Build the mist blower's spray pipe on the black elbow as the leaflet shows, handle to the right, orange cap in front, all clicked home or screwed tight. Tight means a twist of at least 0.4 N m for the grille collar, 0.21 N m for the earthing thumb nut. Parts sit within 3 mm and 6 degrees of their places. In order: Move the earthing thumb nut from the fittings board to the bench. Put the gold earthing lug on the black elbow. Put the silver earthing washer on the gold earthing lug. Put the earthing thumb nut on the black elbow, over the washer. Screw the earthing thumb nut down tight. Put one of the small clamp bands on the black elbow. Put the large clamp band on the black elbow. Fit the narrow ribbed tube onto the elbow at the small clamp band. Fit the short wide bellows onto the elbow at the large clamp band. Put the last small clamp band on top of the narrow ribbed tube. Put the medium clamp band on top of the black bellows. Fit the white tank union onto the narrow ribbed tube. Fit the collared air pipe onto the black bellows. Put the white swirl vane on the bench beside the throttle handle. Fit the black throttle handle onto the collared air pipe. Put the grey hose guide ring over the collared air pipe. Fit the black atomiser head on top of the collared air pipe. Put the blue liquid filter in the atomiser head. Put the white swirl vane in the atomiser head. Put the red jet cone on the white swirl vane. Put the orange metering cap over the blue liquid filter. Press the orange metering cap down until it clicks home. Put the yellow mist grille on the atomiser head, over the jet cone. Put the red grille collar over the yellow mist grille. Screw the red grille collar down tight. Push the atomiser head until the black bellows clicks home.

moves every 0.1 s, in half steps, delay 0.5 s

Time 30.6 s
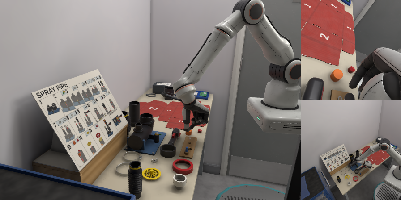C518 R552632525500600500563499578003t525549655i525585657m509562605r486557594l469556584e601490511

R503528501
R503516501
hold
hold
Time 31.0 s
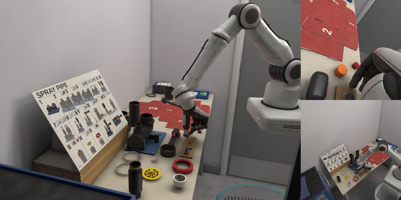C518 R552641525501600501562499578003t525549655i525585657m509562605r486557594l469556584e597494510

Rt499506500i500496501
R501500502
Rt500505500
Rt500503500i500496501
